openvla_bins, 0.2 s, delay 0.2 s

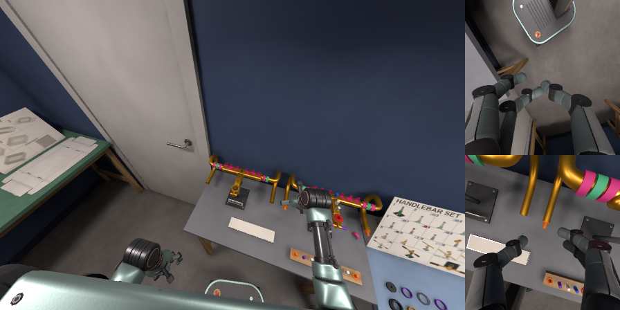R 281 231 738, 1 36 93, 100 -2 0, 52, tips 0 -32 145, 12 32 146, -12 41 147. L -251 444 611, 2 69 72, -67 55 -51, 8, tips 0 6 144, 12 -33 146, -12 -5 145. Base. Head 6 47. Camera 1693, 0 -68 -73

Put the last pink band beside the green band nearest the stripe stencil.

157 159 122 147 148 153 98 128 128 128 128 128 128 128 127 128 128 128 128 128 128 128 14 128 128 128 128 128 128 128 128 128 128 128 128 128 128
